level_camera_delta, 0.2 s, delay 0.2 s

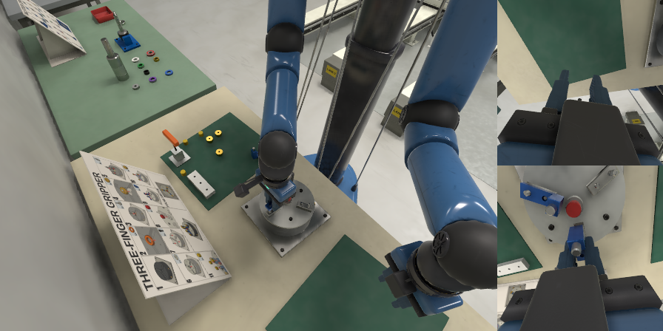R 38 628 320, 0 100 0, 59 0 -81, 17. L 247 540 90, 0 100 0, -26 0 97, 35. Base. Camera 763, -4 82 57, 100 5 0

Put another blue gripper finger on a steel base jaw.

R500509500500499500495 L500500500 B500500500
